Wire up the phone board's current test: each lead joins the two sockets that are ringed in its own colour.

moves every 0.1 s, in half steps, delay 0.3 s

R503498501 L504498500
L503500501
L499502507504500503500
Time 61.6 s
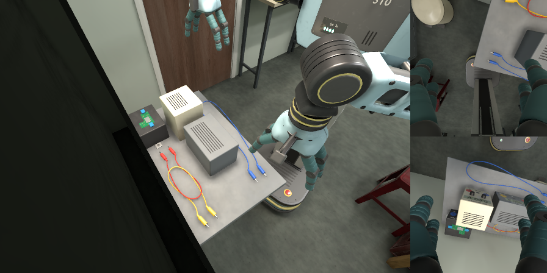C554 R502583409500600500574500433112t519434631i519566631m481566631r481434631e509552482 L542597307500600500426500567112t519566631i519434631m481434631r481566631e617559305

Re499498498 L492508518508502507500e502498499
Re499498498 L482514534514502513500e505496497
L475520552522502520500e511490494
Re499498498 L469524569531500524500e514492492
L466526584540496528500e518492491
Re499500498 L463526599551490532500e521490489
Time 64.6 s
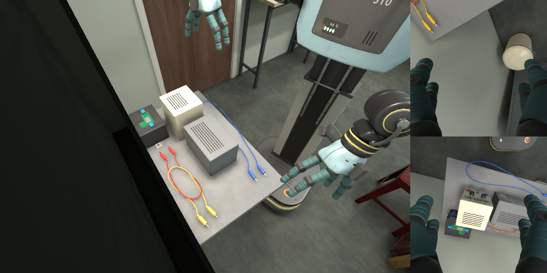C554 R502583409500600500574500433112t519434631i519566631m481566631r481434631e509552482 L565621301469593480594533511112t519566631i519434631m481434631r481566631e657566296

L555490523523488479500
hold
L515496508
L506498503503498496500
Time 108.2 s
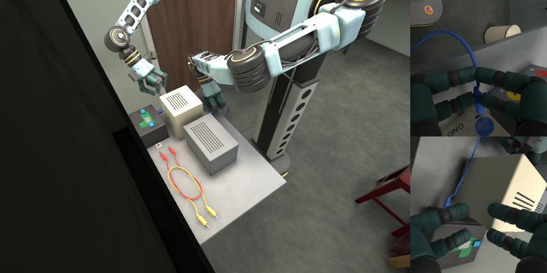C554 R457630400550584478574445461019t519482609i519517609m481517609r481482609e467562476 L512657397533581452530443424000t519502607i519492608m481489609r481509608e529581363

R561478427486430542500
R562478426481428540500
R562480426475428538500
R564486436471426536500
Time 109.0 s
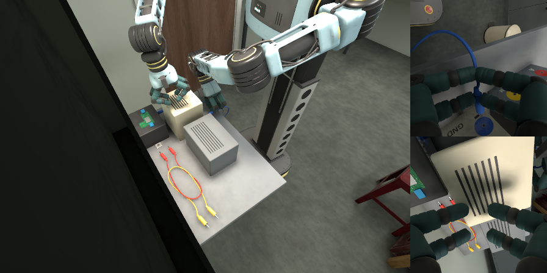C554 R474623379516598492593487533019t519482609i519517609m481517609r481482609e474551458 L512657397533582452530443424000t519502607i519492608m481489609r481509608e529581363

R506540499
R503530501
R503524501
R504522503
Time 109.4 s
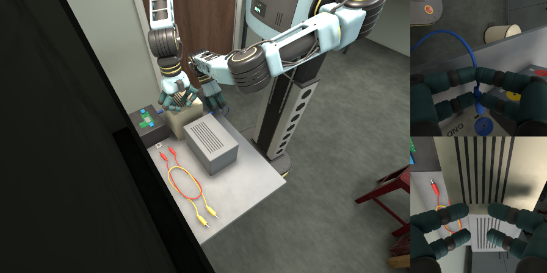C554 R479628375509599486584500554019t519482609i519517609m481517609r481482609e474552457 L512657397533582452530443423000t519502607i519492608m481489609r481509608e529581363

R503524501
Rt500499501m500499499r500501499
Rt500502500i500496499m500495497r500505497
Rt500505498i500492497m500491494r500510494
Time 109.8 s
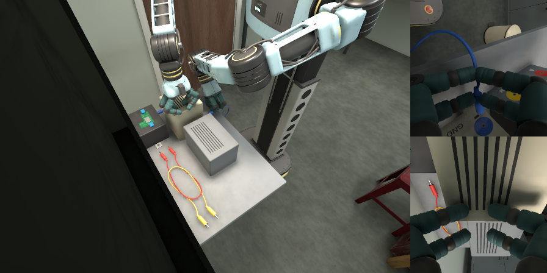C554 R479630375509598485584501554018t519482608i519517607m481517609r481482609e474553456 L512657397532582452530443424000t519502607i519492608m481489609r481509608e529581363

Rt500507497i500488494m500488492r500513492
R504520500i500491496m500492495r500508495
Rt500496504i500506505m500508505r500492505
Rt500494505
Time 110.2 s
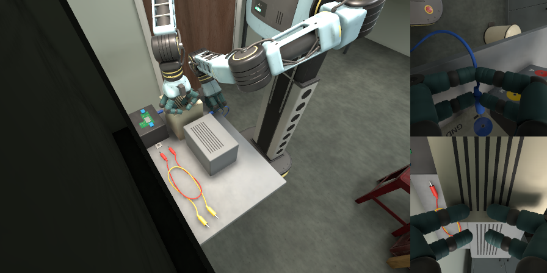C554 R479631375508599486584501554014t519484606i519515606m481513606r481487607e475553456 L512657397532582452530443424000t519502607i519492608m481489609r481509608e529581363

Rt500492505
Rt500492505i500507504
Rt500492506i500508504 L500500500
Ri500508505
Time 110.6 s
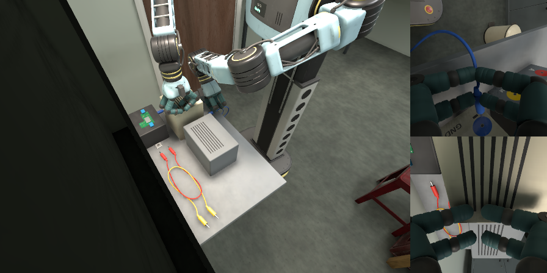C554 R479631375508599486584501555008t518487606i519511606m481513607r481487607e474553456 L512657397532582452530443424000t519502607i519492608m481489609r481509608e529581363

Rt501492506i500509505
Rt501491507i500510506
Rt501490507
Rt500490508i500510507
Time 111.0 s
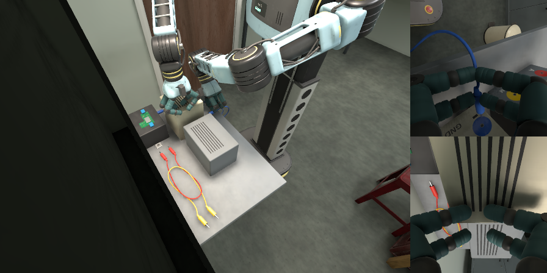C554 R479631375508599486584501554012t517485606i519513606m481517609r481483609e475553456 L512657398532582452530443424000t519502607i519492608m481489609r481509608e529582363

Rt501489508i500511507
Ri500511507 L496500497503498501500
Rt499488509i500511508 L489500497506498503500
Ri500512508 L484500495510496506500
Rt501488508 L478500493512496510500
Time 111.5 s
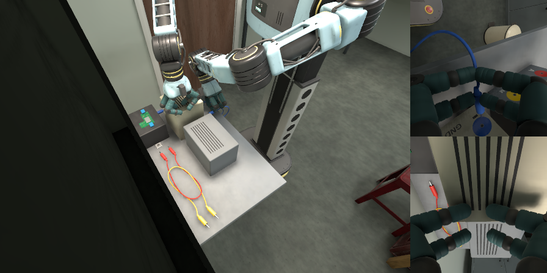C554 R479630375508599486584501554014t518485607i519515607m481517609r481483609e475553455 L512657398532582452530443424000t519502607i519492608m481489609r481509608e529582363

Rt500487509i500512508 L478500493511496508500
Ri500513508 L479502491508498507500
Rt499486509i500513509 L484500491
L485500490
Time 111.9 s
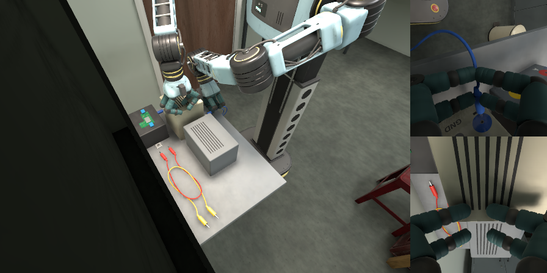C554 R479630375508599486584501554015t519484607i519516607m481517609r481483609e475553455 L510657397531585457534448422000t519502607i519492608m481489609r481509608e529581362

Ri500514509 L488500490
Rt499485510 L491500491
Ri500515509 L492500493
L495500496
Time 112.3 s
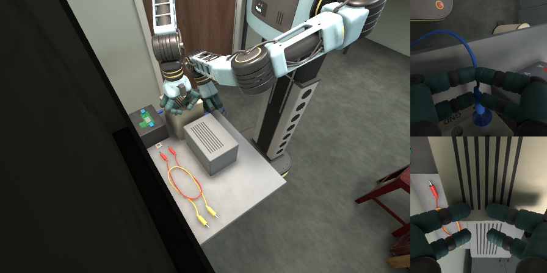C554 R479630375508599486584501554015t519484608i519516608m481517609r481483609e475553455 L507657396529587459535451420000t519502607i519492608m481489609r481509608e530580360

Rt499485509i500515509
Rt500485509
Rt500484509i500516508
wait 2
L495500496
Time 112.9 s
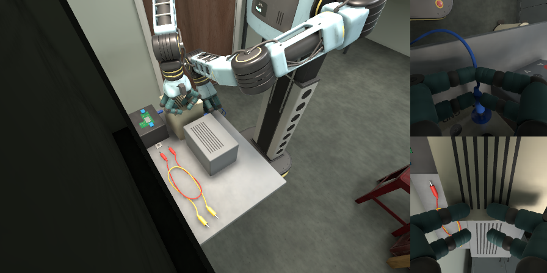C554 R479630375508599486584501554017t518483609i519516609m481517609r481483609e475553455 L506657395529587459535451420000t519502607i519492608m481489609r481509608e530580360

R503524501i500517508 L493500495
L488500490
R504526503 L484500488
Rt500485508i500516508 L482502487
R504526503 L482502487
L482502487
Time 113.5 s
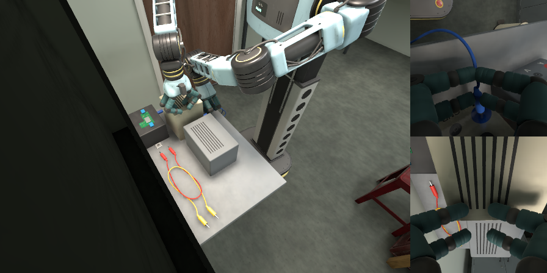C554 R479630375507599486584501554019t518482610i519518609m481517609r481483609e475553455 L505657395529587459535451420000t519502607i519492608m481489609r481509608e530580360

Rt500488507 L484500486
R503528501 L485500490
Rt500491507
Ri500514507
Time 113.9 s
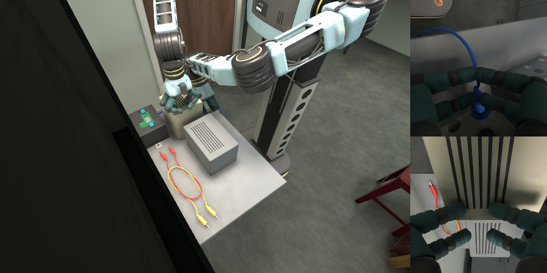C554 R480630376507599486584502554023t519479610i519518610m481517609r481483609e474553456 L504657394529587459535451420000t519502607i519492608m481489609r481509608e530580360

Rt500493506
Rt500494506
R504528500t500495506i500513507
R504526500t500496506 Lt500499497i500498500m500507495r500493495
R502520499t500497505 L498500496t500519502i500489501m500492500r500510501
R501510497i500512506 L501500497t500522502i500488501m500491500r500512501
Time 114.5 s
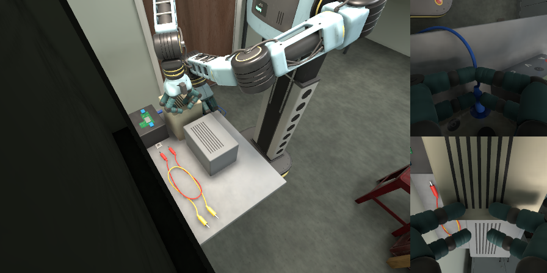C554 R480630376507599486584502554024t519478611i519519610m481517609r481483609e474552456 L503657393529587459535451420000t519502607i519492608m481490609r481509608e530580360

R501500497t500498504 L504502498t500520502i500490501m500490500r500512501
R500486500i500510505 Lt500504500i500497500m500496500r500504500
R494468506t500497503i500508505 L505500502t500496500i500501500m500501500r500499500
R482452517i500505503e493474524 L504498503m500502500
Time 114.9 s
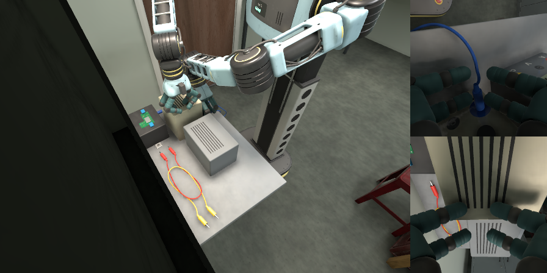C554 R479629375508599486584501554024t519481611i519521611m481517609r481483609e474552456 L502657393529587459535451420021t519519609i519482609m481483609r481517609e530580360

R456450541t500502497i500495497 L506488511i500502500e494490506
R434458567t500504495i500491494 L510474519
R422470592502502499500i500491494 L518444525504508503500t500499500
R422478608503502501500 L527414522509516504500
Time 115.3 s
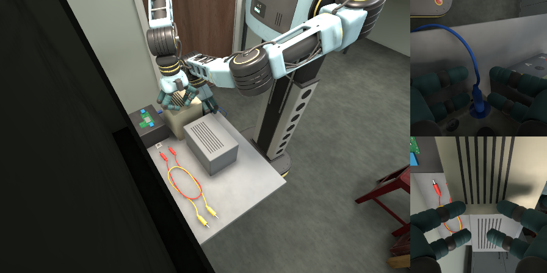C554 R477625376509599485584500554033t519478614i519528615m481517609r481483609e474551458 L503657393529587459535451420021t519518609i519482609m481482609r481518609e530580359

R429484617504504503500t500501499i500497498 L537388496518530508500
R442486620505504502500 L543378466526542511500
R455486606505504502500i500499500 L533384435531556511500
R467490586505504502500 L516402416530568509500e581430380
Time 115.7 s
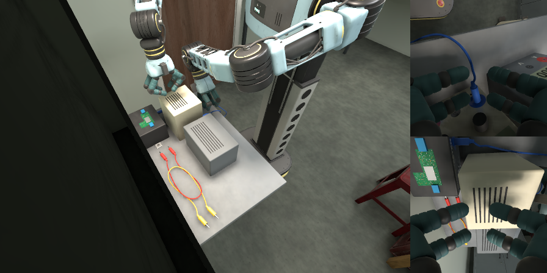C554 R465620390509598485584500554020t519482610i519519609m481517609r481483609e470547470 L505649396526588460532454417019t519517609i519482609m481482609r481518609e529576358

R479494554 L490430405528576505500e587442395
L470454402523582501500
L453472400521586498500
R500500504 L446482399519586497500
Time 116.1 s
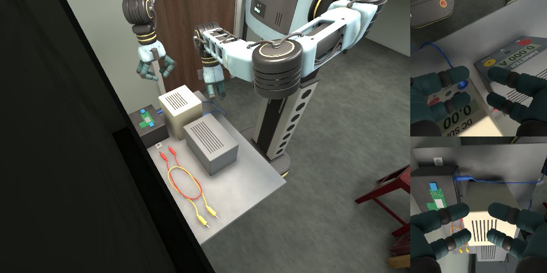C554 R458618406508599487586500552019t519483609i519518609m481517609r481483609e468545485 L509632387509595470508469405019t519517609i519482609m481482609r481518609e538565340

L440488401520586494500
L433494404517586493500
L418510410516586492500
L401526417513586491500
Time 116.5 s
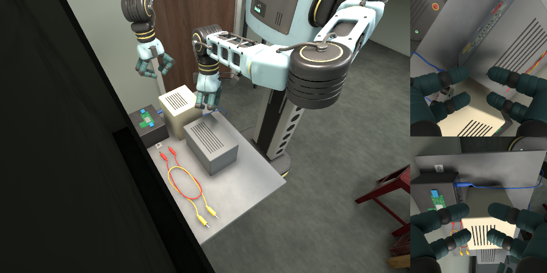C554 R457618408507599488586500551019t519483609i519518609m481517609r481483609e468545488 L502627372499598481465482408019t519517609i519482609m481482609r481518609e551560328

L383544426510582490500
L376556435508578489500e427530555
L384566444506568490500
L401574455505558493500
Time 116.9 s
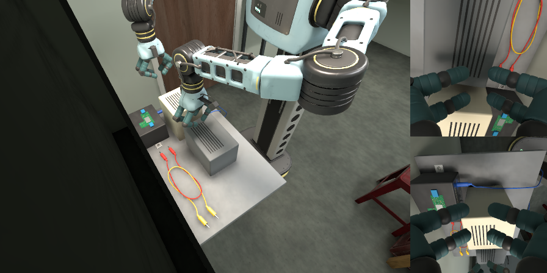C554 R457618408507599488586500551019t519483609i519518609m481517609r481483609e468545488 L488629359498600491427492432019t519517609i519482609m481482609r481518609e555560325

L432578471503540496500
L460582485500524500500
L484584495498512501500
L496582500
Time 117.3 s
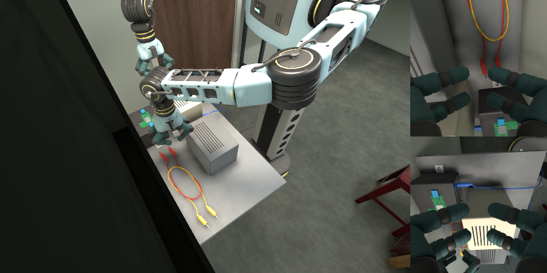C554 R456618408507599488586500551019t519483609i519518609m481517609r481483609e468545488 L471639350502600496407500462019t519517609i519482609m481482609r481518609e544566334

L499572503
L502556504
L502536504
hold
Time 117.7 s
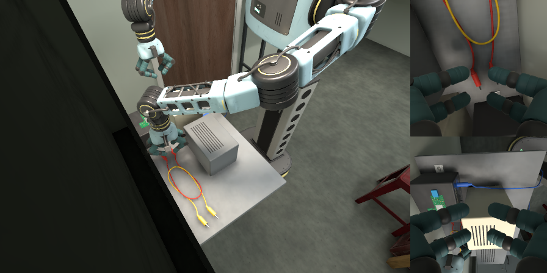C554 R457618408507599488586500551019t519483609i519518609m481517609r481483609e468545488 L467652348502600496405501469019t519517609i519482609m481482609r481518609e539573341

hold
hold
hold
L505512509500490500500
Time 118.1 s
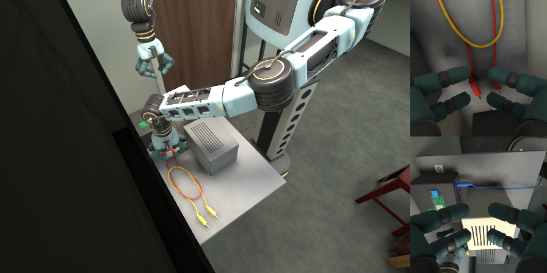C554 R457618408507599488586500551019t519483609i519518609m481517609r481483609e468545488 L467658348502600495405500469019t519517609i519482609m481482609r481518609e538577343

L508526514500482500500
L508546516500478500500
L509556513500482500500
L506552508
L506540506
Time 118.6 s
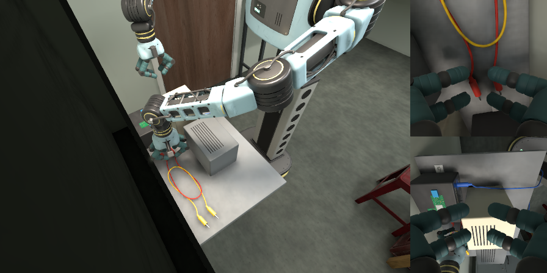C554 R457618408507599488586500551019t519483609i519518609m481517609r481483609e468545488 L467659349502600495406500466019t519517609i519482609m481482609r481518609e538578344

L505528504499498503500
L504518503
hold
hold
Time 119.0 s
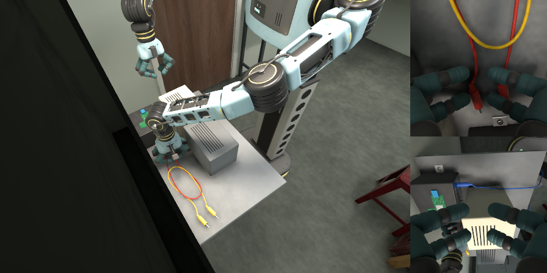C554 R456618408507599488586500551019t519483609i519518609m481517609r481483609e468545488 L468667350503600496409501459019t519517609i519482609m481483609r481518609e537582347

hold
hold
Lt500495500i500505500m500504501r500496502
hold
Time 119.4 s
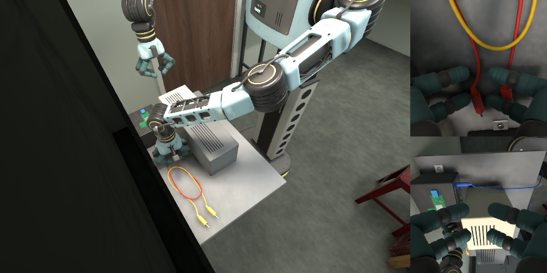C554 R457618408507599488586500551019t519483609i519518609m481517609r481483609e468545488 L467668351502600496409500458019t519517609i519482609m481483608r481517608e537583348

Lt500495500i500505500m500504501r500497502
Lt500495500i500505500m500504501r500497502
Lt500495500i500505500m500499501r500502501
Lt500495500i500505500m500498501r500502501
Lt500495500i500505500
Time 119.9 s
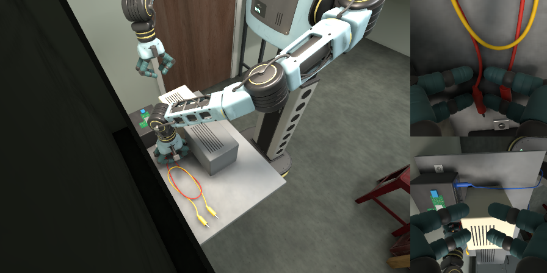C554 R457618408507599488586500551019t519483609i519518609m481517609r481483609e468545488 L468669351501600496409499458010t519512609i519487609m481487608r481513608e537583348

Lt500495500i500505500
Lt500497500i500505500
Lt500494494i500510492m500509495r500491495
Lt500488488i500518482m500518486r500482486
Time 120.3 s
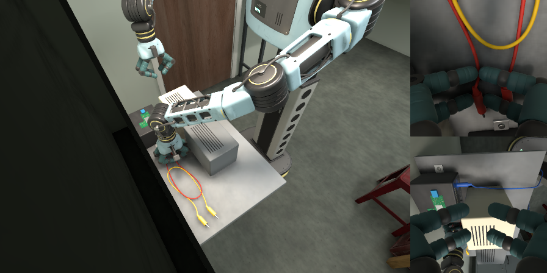C554 R457618408507599488586500551019t519483609i519518609m481517609r481483609e468545488 L467669351501600496409499458000t519507609i519492609m481486607r481513607e537583348

Lt500484483i500523474m500522478r500478478
Lt500485486i500521477m500521481r500480481
Lm500520482
hold
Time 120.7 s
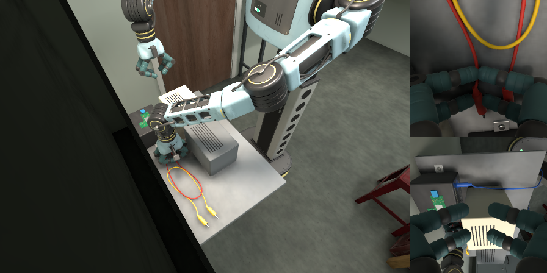C554 R457618408507599488586500551019t519483609i519518609m481517609r481483609e468545488 L467669351502600495409500458000t519505608i519494608m481488606r481511606e537584348

hold
Lt500486489i500508502m500520486r500481486
Li500511491
hold
hold
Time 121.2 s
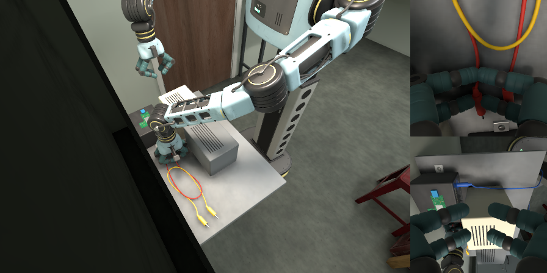C554 R457618408507599488586500551019t519483609i519518609m481517609r481483609e468545488 L467669351502600496409500458000t519504607i519495607m481489605r481510605e537584348

Li500512490
Li500512491
Li500512491
Li500512491
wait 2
L505494497e497490499
L506480494
L509456486
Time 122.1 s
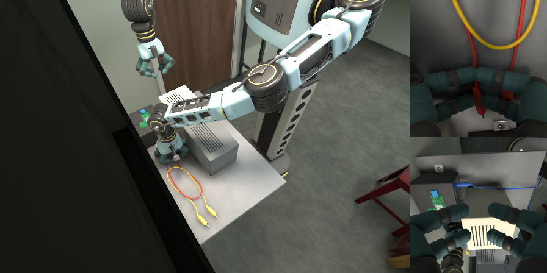C554 R457618408507599488586500551019t519483609i519518609m481517609r481483609e468545488 L467669351501600496409500458000t519502608i519492608m481489607r481510607e537583348

L512430480500498500500
L519404472
L526386463503496501500
L528376460504494503500e543438436
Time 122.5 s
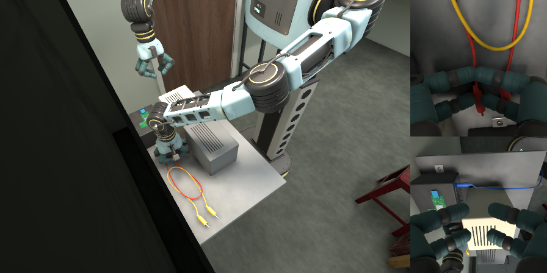C554 R456618408508599488586500551019t519483609i519518609m481517609r481483609e468545488 L468666350502600495409500458000t519502608i519492608m481489609r481510608e537581346

L535372459505490504500e547434436
L541370462506484508500
L547372466509480513500
R503498501 L554372469511474517500
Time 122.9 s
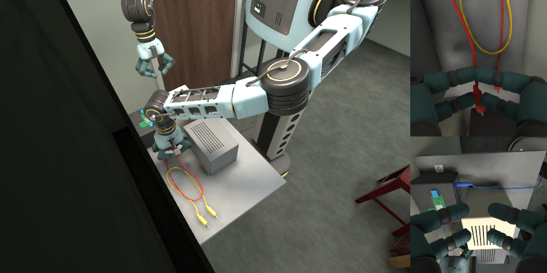C554 R457618408507599488586500551019t519483609i519518609m481517609r481483609e468545488 L471649344501600496410499456000t519502608i519492608m481489609r481510608e543573336

L557374472513472520500
L560376472512470523500
L559380475511470524500e600462458
L552396479510474522500e588466469
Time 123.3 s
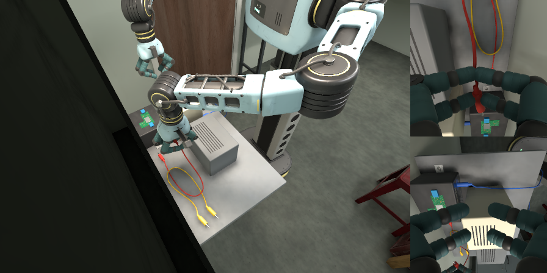C554 R457618408508599488586500551019t519483609i519518609m481517609r481483609e468545488 L478629339493600500416494446000t519502608i519492608m481489609r481510608e554564325

L542416485507478517500
L527446490506486511500
L513470495
hold
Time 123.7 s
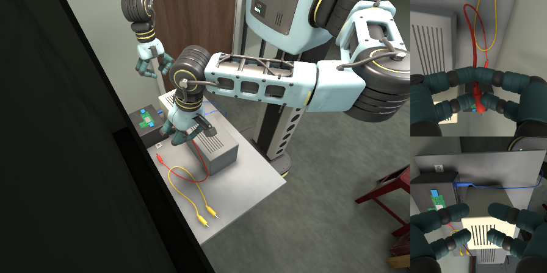C554 R457618408507599488586500551019t519483609i519518609m481517609r481483609e468545488 L486612335480598503426487434000t519502608i519492608m481489609r481510608e570557318

hold
hold
hold
L497480495500496504500
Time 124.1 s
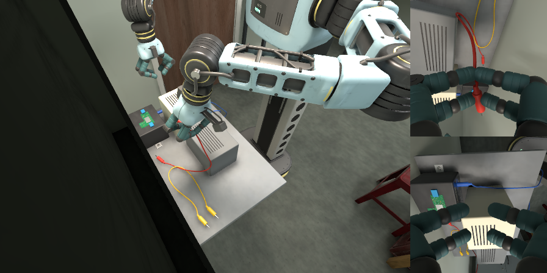C554 R457618408507599488586500551019t519483609i519518609m481517609r481483609e468545488 L488607334477597504430486430000t519502608i519492608m481489609r481510608e576556316

L496456488500492509500
L508422489500488518500
L523396492502484524500
L520378491501482527500
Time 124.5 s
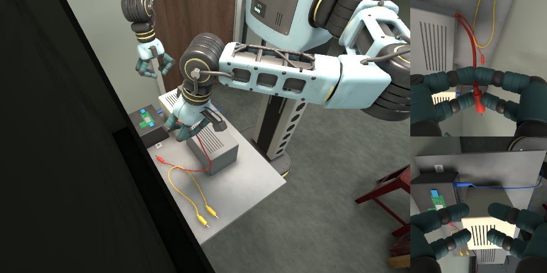C554 R457618408507599488586500551019t519483609i519518609m481517609r481483609e468545488 L488606334476597504430486430000t519502608i519492608m481489609r481510608e576555316

L508374485501482527500
L493378483500484525500e513470502
L485386485499486523500e506470503
L486394491498488522500
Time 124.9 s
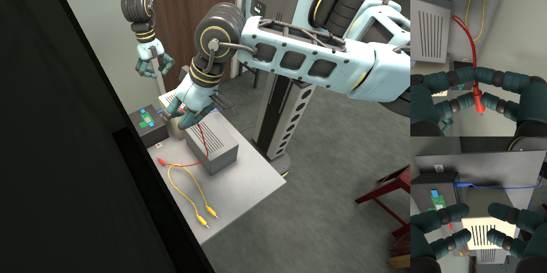C554 R457618408507599488586500551019t519483609i519518609m481517609r481483609e468545488 L489590332464593502439478424000t519502608i519492608m481489609r481510608e583553315

L489398497499490519500
L487402498499492519500
L481406494499492519500
L468414487498494517500
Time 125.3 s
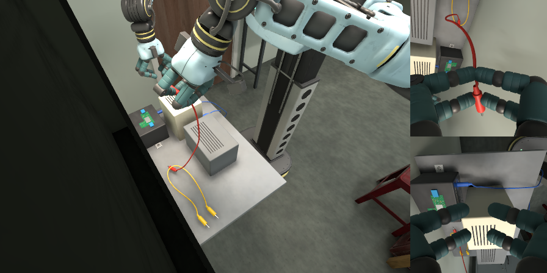C554 R457618408507599488586500551019t519483609i519518609m481517609r481483609e468545488 L487573329453588498448471420000t519502608i519492608m481489609r481510608e585549316

L457424480499494514500
L456434478498496513500
L466446482498496510500
L478464489
